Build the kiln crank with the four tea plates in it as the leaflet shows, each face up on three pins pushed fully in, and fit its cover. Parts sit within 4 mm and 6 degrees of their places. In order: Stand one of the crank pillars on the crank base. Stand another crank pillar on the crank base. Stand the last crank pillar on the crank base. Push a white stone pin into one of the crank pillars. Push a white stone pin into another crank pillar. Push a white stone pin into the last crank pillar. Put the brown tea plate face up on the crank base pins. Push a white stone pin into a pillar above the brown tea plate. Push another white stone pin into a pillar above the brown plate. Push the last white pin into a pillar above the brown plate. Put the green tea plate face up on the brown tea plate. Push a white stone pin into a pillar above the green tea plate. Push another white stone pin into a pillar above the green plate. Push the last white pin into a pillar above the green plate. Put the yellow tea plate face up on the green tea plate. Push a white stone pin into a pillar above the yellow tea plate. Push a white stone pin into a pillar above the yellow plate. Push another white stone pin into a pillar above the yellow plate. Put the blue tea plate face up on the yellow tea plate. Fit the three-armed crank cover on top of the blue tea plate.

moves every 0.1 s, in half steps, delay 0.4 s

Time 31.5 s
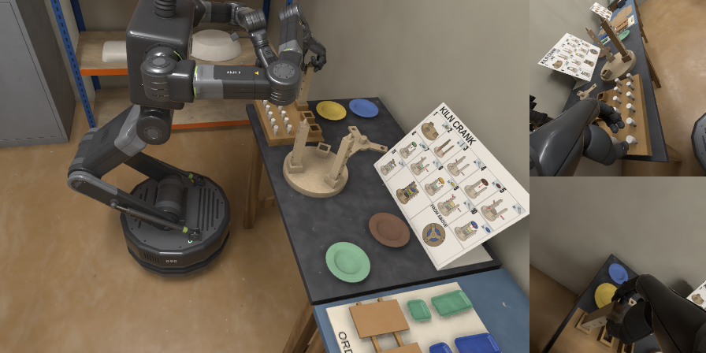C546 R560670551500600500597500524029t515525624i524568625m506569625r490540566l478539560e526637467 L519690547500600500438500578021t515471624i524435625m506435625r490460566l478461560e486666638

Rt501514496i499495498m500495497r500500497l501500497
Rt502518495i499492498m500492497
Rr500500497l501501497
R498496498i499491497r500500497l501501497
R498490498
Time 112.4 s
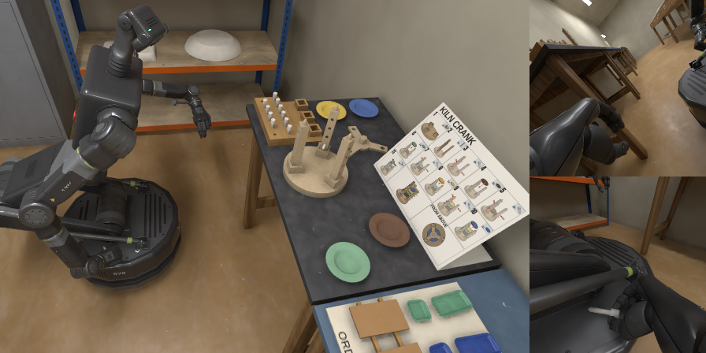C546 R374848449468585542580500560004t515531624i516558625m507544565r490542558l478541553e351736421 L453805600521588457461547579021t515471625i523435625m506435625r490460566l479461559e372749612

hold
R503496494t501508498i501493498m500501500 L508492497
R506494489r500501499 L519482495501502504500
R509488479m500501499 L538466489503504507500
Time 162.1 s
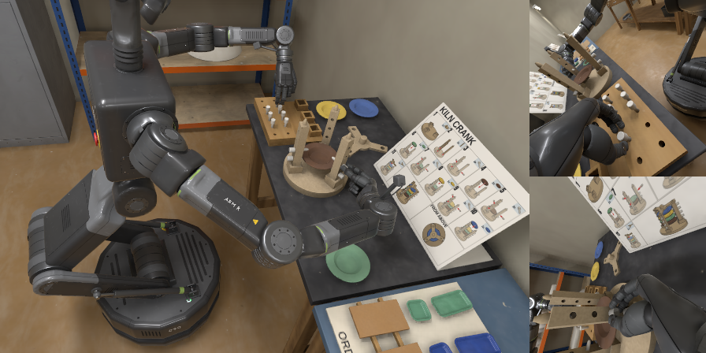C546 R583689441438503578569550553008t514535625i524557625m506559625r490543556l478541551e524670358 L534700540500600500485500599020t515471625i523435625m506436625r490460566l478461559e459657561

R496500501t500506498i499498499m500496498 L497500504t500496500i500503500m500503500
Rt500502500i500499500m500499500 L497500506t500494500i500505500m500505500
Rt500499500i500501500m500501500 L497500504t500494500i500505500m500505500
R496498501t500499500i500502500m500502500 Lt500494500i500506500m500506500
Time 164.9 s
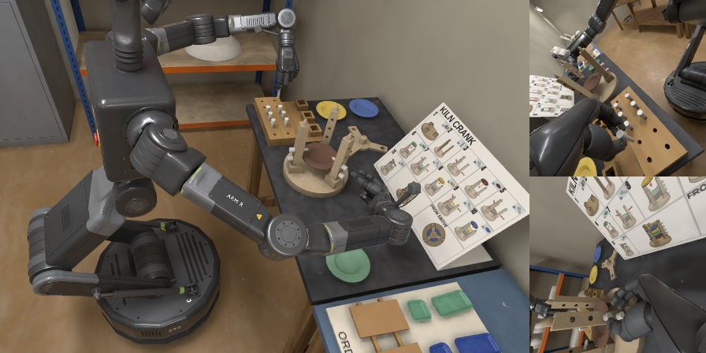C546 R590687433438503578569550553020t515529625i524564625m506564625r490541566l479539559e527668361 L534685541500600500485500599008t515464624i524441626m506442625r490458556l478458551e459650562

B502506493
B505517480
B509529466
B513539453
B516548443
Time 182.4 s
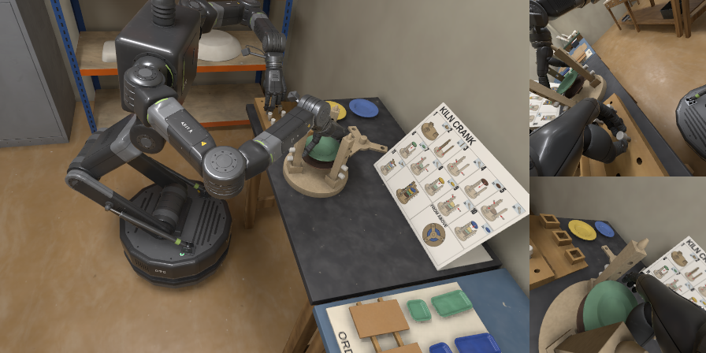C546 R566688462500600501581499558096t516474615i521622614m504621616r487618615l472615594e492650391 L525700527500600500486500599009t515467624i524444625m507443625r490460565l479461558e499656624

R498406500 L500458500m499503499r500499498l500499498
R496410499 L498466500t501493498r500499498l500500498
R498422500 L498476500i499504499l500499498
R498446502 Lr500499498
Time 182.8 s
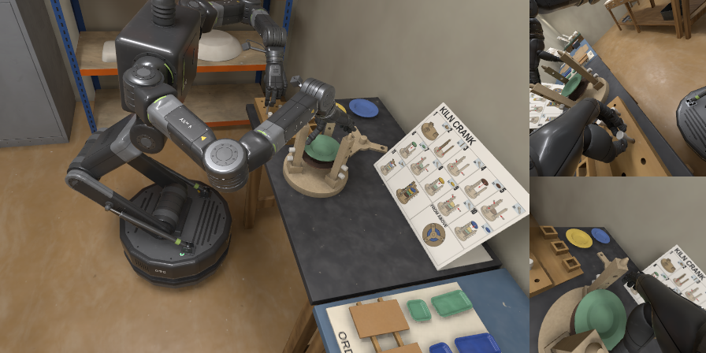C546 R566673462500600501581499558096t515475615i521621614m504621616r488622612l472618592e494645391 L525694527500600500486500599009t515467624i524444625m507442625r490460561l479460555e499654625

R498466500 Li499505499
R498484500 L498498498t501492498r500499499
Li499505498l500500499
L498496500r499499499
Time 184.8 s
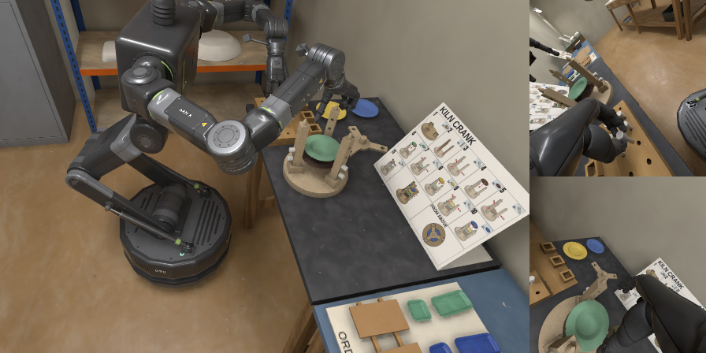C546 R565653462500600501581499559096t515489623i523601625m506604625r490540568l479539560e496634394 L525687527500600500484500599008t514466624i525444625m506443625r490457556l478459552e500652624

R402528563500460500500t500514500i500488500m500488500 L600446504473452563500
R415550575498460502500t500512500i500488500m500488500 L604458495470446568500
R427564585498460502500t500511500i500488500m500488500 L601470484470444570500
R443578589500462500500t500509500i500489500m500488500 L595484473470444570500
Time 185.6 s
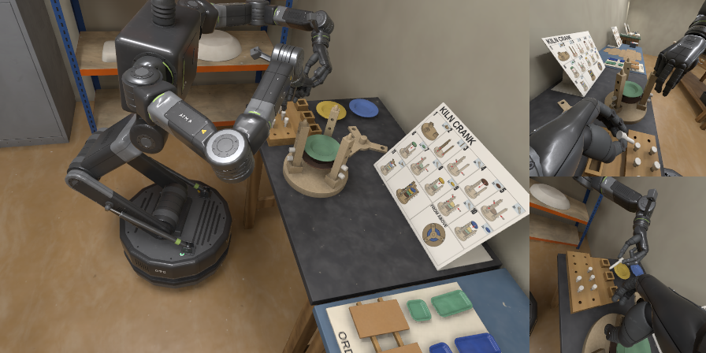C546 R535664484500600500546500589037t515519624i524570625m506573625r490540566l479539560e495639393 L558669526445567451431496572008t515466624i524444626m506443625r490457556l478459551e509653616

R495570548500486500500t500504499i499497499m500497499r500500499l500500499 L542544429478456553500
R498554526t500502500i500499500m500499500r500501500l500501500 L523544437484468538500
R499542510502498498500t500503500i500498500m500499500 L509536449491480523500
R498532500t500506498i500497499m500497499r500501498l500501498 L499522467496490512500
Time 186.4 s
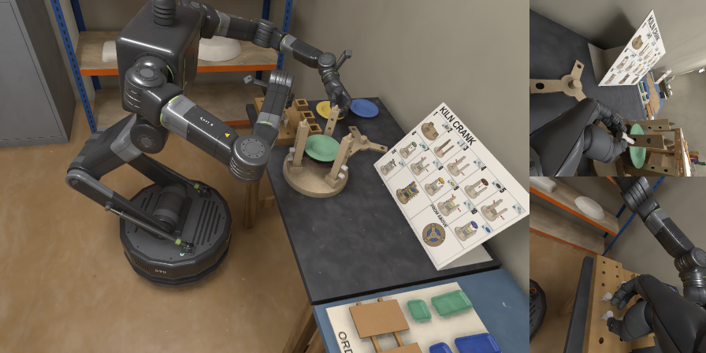C546 R529696508500600500520500598019t515530624i524563625m506564625r490541566l479540559e506656410 L581679501463500407419450532008t515466624i524444626m506443625r490457556l478459551e516666602

Rl501500500
hold
hold
hold
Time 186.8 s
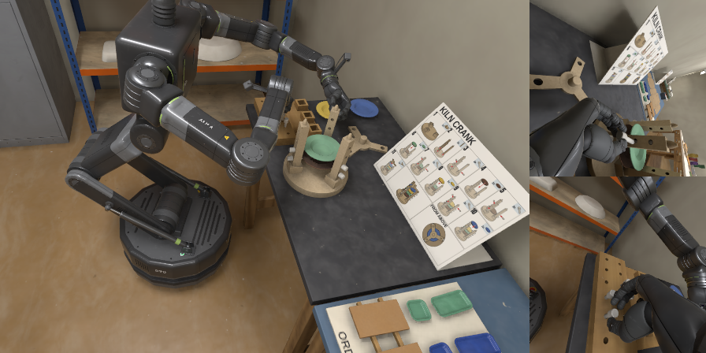C546 R529700508500600500520500598021t515529624i524564625m506565625r490540566l478539559e506659410 L581681500463500407420450532008t515466624i524444626m506443625r490457556l478459551e516667601

hold
hold
hold
hold
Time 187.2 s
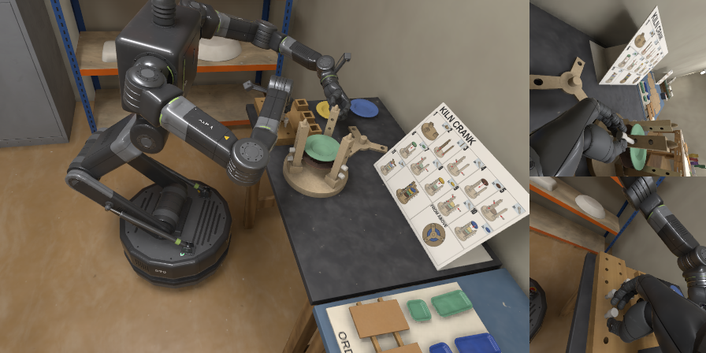C546 R529700508500600500520500598021t515529624i524564625m506565625r490540566l479539559e506659410 L581681499463500407420450532008t515466624i524444626m506443625r490457556l478459551e516667601

hold
hold
L496498497498494500500
L496498497498490500500
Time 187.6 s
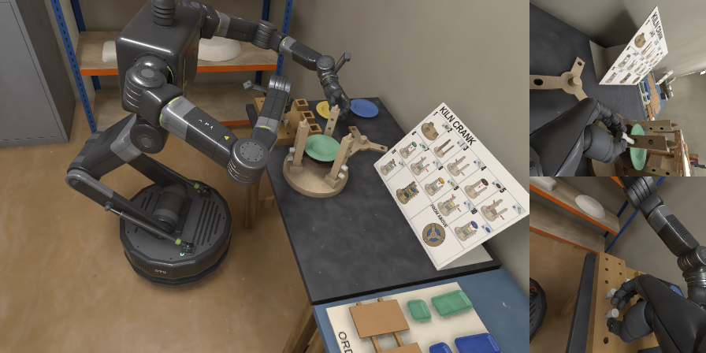C546 R529700508500600500520500598021t515529624i524564625m506565625r490540566l479539559e506659410 L581681500463500407420450532008t515466624i524444626m506443625r490457556l478459551e516667601

L494498499500490500500
L494496499500492500500
L496498499500494500500
hold
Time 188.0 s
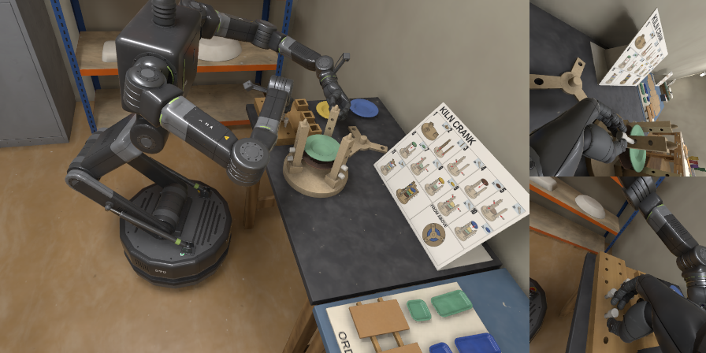C546 R529700508500600500520500598021t515529624i524564625m506565625r490540566l479539559e506659410 L581681499466499406419450530008t515466624i524444626m506443625r490457556l478459551e516667601

hold
hold
L499496496
L497496493
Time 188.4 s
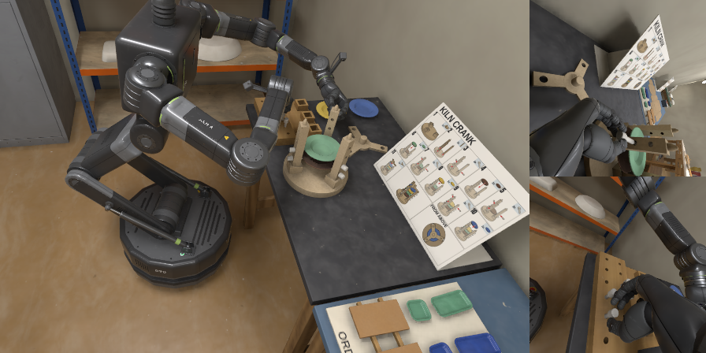C546 R529700508500600500520500598021t515529624i524564625m506565625r490540566l479539559e506659410 L580681499471499404417450525008t515466624i524444626m506443625r490457556l478459551e514666604

L495498489
L494498485
L491496480
L489496478
L488498472
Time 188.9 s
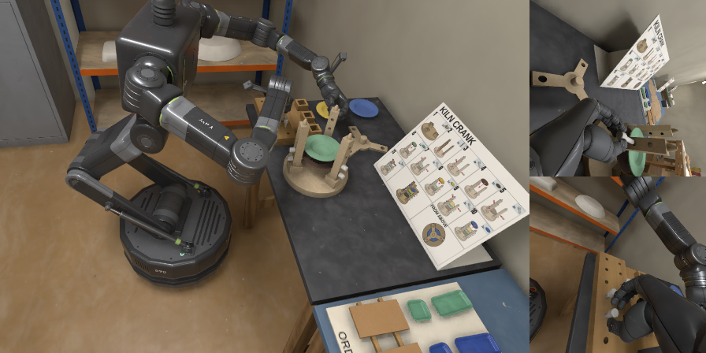C546 R529700508500600500520500598021t515529624i524564625m506565625r490540566l479539559e506659410 L580681499471499404417450525008t515466624i524444626m506443625r490457556l478459551e515666603

L486498470
L486498470
L488498472e512488488
L489498478
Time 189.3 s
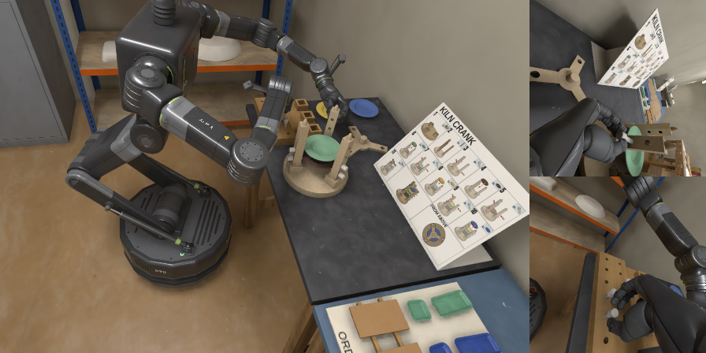C546 R529700508500600500520500598021t515529624i524564625m506565625r490540566l479539559e506659410 L579681494471499404417450525008t515466624i524444626m506443625r490457556l478459551e516666602

L492496485
hold
hold
hold
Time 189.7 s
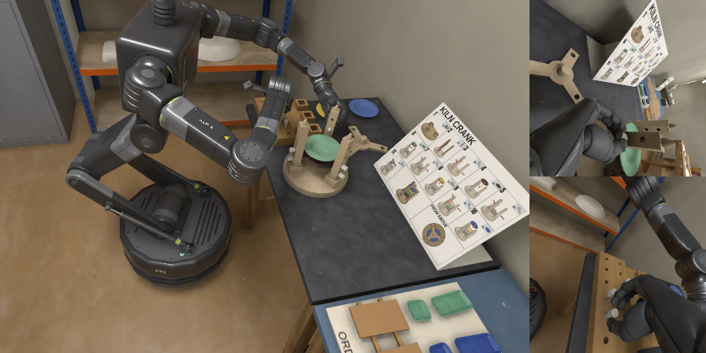C546 R529700508500600500520500598021t515529624i524564625m506565625r490540566l479539559e506659410 L576681488471499404417450525008t515466624i524444626m506443625r490457556l478459551e518665600

R498500498t500505500i500496500m500495500 L498498498t501496499i499504499m500501500
Lt499500500i500501500m500501500
R498500498500498500500i500495500m500495500 Lt500501500i500499500m500499500
Rt500504500i500495500m500495500 Lt500502500i500498500m500498500
Rt500504500i500495500m500495500 Lt500502500i500497500m500497500
Rt500499500i500499500m500497500 Lt500503500i500497500m500497500
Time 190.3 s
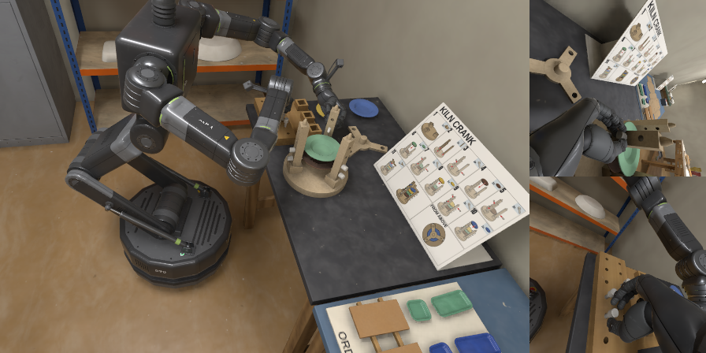C546 R529700508500600500520500598019t515529624i524564625m506564625r490540566l479539559e505659410 L576681487471499404417450525008t515466624i524444626m506443625r490457556l478459551e518664599

Rt500504499i499498499m500499499r500501499 Lt501503500i500493500m500495500r500502503l500501503
Rt501509497i499497499m500497498r500500497l500500498 Lt501501500r500501503
R498492500t501510497i499497499l501500497 L499496504i499496500r500502507l501502506
R498484500t501510497i499495498m500496498r500500497 L502496512m501498500l501501503
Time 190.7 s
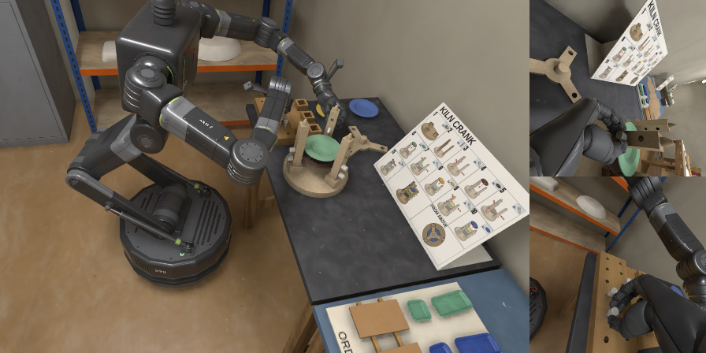C546 R529700508500600500519500598010t515533625i524558626m506558626r490540566l479539559e505659410 L576681487471499404417450525013t514469624i524442626m506441625r490457556l478459551e518664599

R498470500t500508498r500500497l501501497 L506496525502500498500r500500504
R498458500r500500497 L509494538505502497500r500500502l500500502
R498448500r500500497l500500498 L503492553516508488500r500500502
R498446500r500500497l500500498 L495492566529512478500
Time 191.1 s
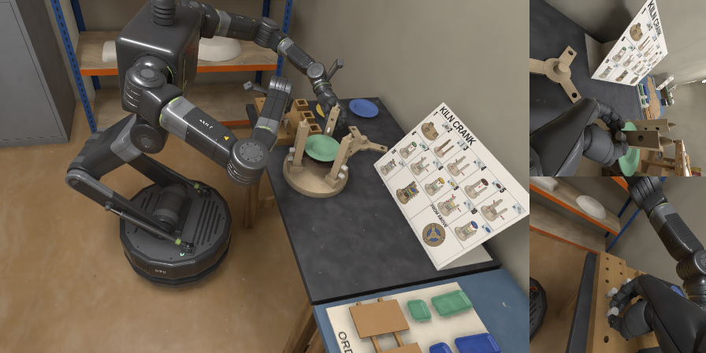C546 R529700508500600500519500598008t515534624i524559626m506557625r490540564l479539558e505659410 L576680487471499404417450525020t515471624i524435626m506436625r490459560l478460554e518664599

R496458499 L479494574548520464500l501500502
R496472497r500501497l500501498e502482498 L469498578561528454500r500501501
R498484498e502486498 L458500581572532448500
L452504580577532442500e474420541
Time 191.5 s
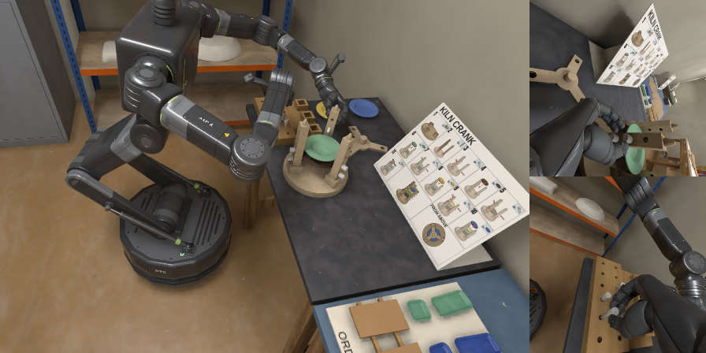C546 R529691508500600500519500598008t515534624i524558625m506557625r490540561l479540555e507655410 L578680495469506405416452525021t515471624i523435626m507435625r490459565l478461558e516662603

Rr500501499l500501499 L450508580579534441500
L449510576579534443500
L452512568572530448500
Rr499501499 L457510559561526454500
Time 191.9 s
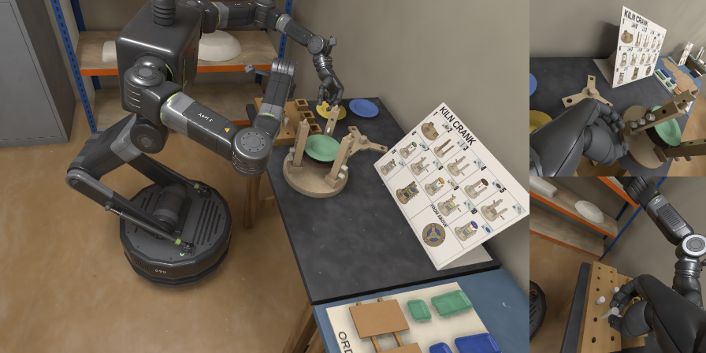C546 R529685508500600500519500598008t515534624i524558625m506557625r490540557l479540552e507651410 L571682513463555425408471524021t515471624i523435626m507435625r490460566l479461559e512648613

L470506540545520468500
L480504523527512482500
L489502508513506492500
hold
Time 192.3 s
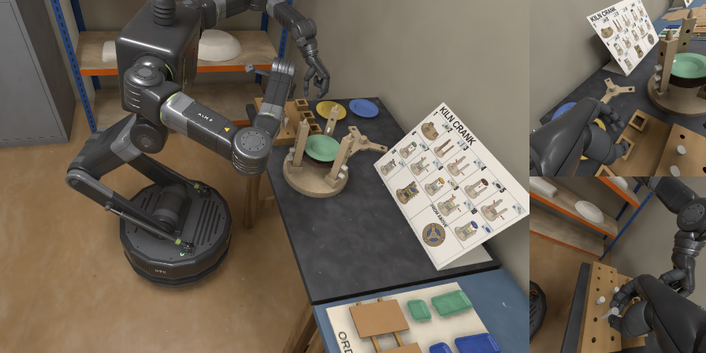C546 R529685508500600500519500598008t515534624i524558625m506557625r490541557l478541551e507651410 L562686532484596476407494536021t515471624i523435626m507435625r490460566l479461559e506636620

L498498498
hold
B500499501
B499492508
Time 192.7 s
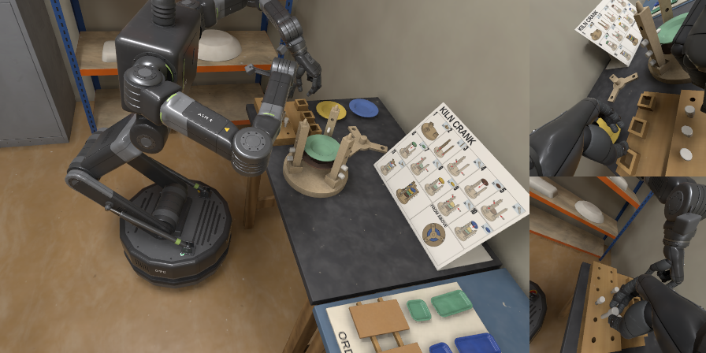C546 R529685508500600500519500598008t515534624i524558625m506557625r490542556l478541551e507651410 L558688540500600499411500545021t515471624i523435626m507435625r490460566l479461559e503635623

B498480521
B498466535
B497454547
B497445556
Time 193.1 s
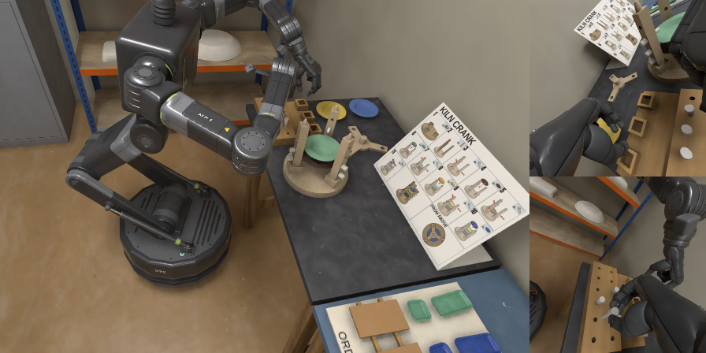C546 R529685508500600500519500598008t515534624i524558625m506557625r490542556l478541551e507651410 L558688540500600500411500545021t515471624i523435626m507435625r490460566l479461559e503635623

B497441560
B497441561
B497445556
B497453548
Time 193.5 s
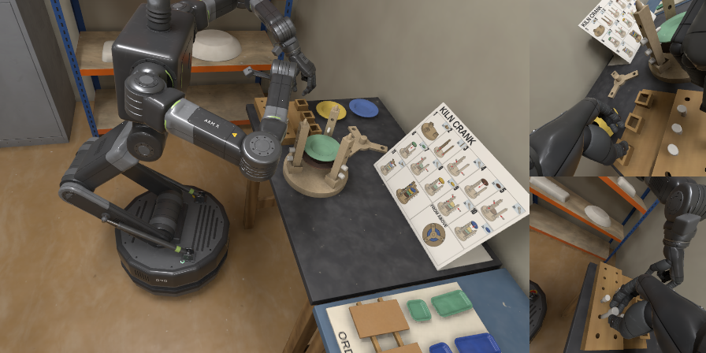C546 R526685504500600500509500600008t515534624i524558625m506557625r490542556l478541551e514651403 L552688539500600500407500536021t515471624i523435626m507435625r490460566l479461559e489635615

B498464538
B498476525
B499490510
hold
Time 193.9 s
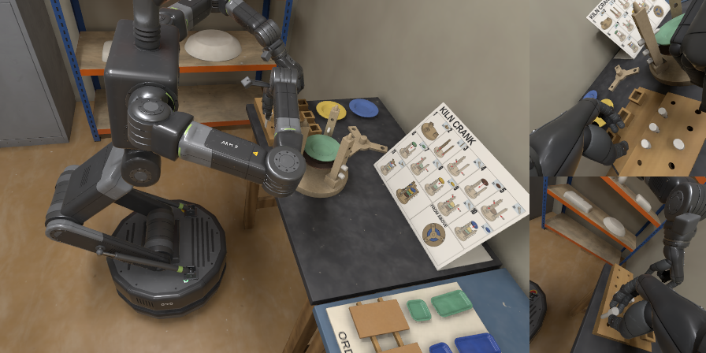C546 R522685495500600500491500600008t515534624i524558625m506557625r490542556l478541551e528651395 L541687534500600500402500519021t515471624i523435626m507435625r490460566l479461559e465635598

Rt501509497i499496499r500501500
hold
hold
hold
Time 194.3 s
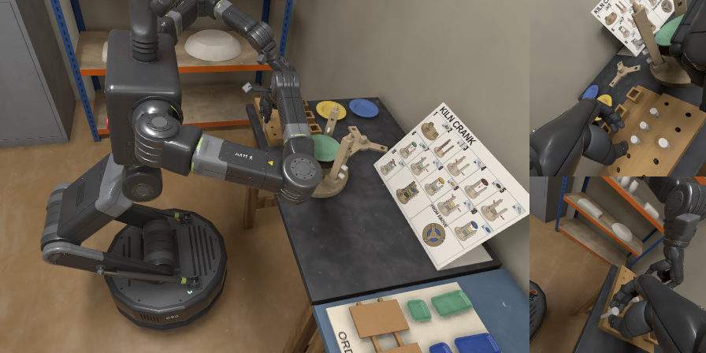C546 R521685490500600500483500599008t515534624i524558625m506557625r490542556l478541551e535651392 L537687531500600500401500511021t515471624i523435626m507435625r490460566l479461559e455635589

L499496496
hold
hold
R496494485500502502500 L498492498500512500500
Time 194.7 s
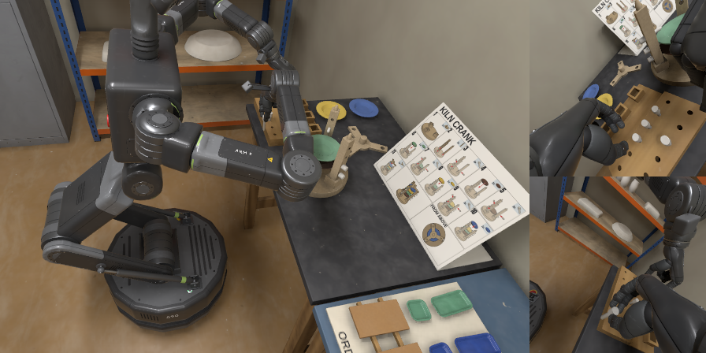C546 R521685492500600500483500599008t515535624i524559626m506557625r490543556l478541551e535651392 L536688532500600500401500511021t515471624i523435626m507435625r490460566l479461559e455635590

R493488467501506506500 L499484496500526500500
R488480440502510514500 L499480496500548500500
R484474417503514521500 L499482496500568500500
R484470403503516525500 L501492496500578500500
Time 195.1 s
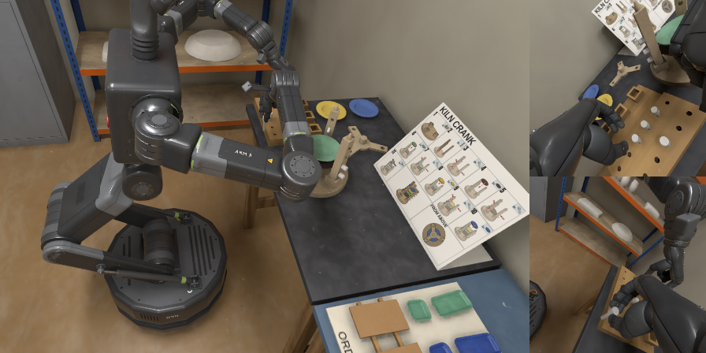C546 R521685491500600500483500599008t515535624i524559626m506557625r490543556l478541551e535651392 L536688532500600500401500511021t515471624i523435626m507435625r490460566l479461559e455635590

R484470399503516525500 L501506496500582498500
R489470393502520531500 L501520496500578498500
R497468382503526537500e424490382 L501534496500568500500e532538488
R510468374504530543500e408486382 L499542496500550500500
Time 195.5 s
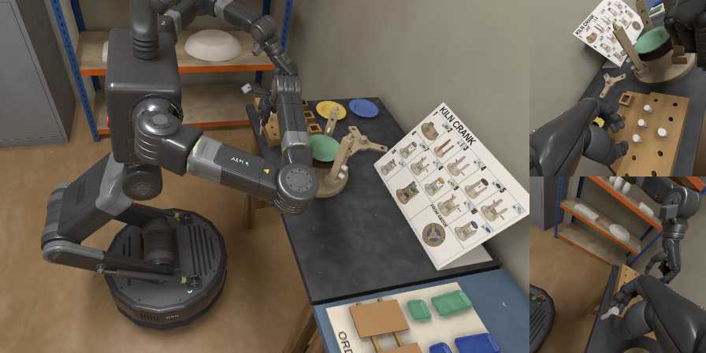C546 R518681480490600502491498600008t515535624i524559626m506557625r490543556l478541551e531651379 L536685531499600500410499544021t515471624i523435626m507435625r490460566l479461559e453635590

R526470374505534549500e402486397 L496542497500528500500
R544474377504538555500 L498538500500512500500
R561480385504540559500 L498532500500504500500
R579488400505542563500 L498522502
